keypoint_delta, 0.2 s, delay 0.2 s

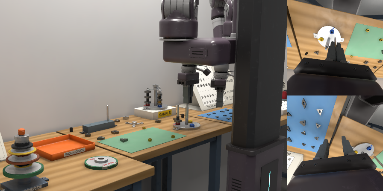R 362 357 1793, -1 100 0, -23 0 -97, 43. L 195 315 1662, -1 100 0, -71 -1 -70, 7. Base. Camera 446, 0 17 98, 100 0 0

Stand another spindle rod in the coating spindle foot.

R499500500502500500502500500 L522511502508500506498499497 B500500500
